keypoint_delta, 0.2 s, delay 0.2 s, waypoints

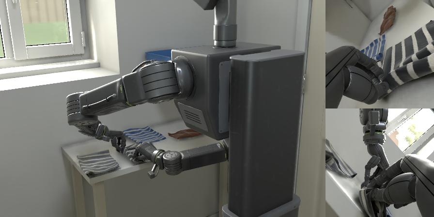R -123 587 1300, -48 60 64, -52 -78 35, 0, tips 15 35 106, 24 43 106, 4 41 107, -11 38 102, -23 40 92. L -201 591 1400, 19 96 22, -63 30 -72, 0, tips 14 -36 102, 18 -50 105, 4 -48 104, -11 -45 102, -23 -47 92. Base. Camera 1420, -1 29 96, 100 3 0

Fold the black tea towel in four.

R498500499503501501503501501t500524488i493487494m500491495r500501500l500501500 L497501498495503493506498506t498509502i500499500m500496501r500492500l500495500 B500500500
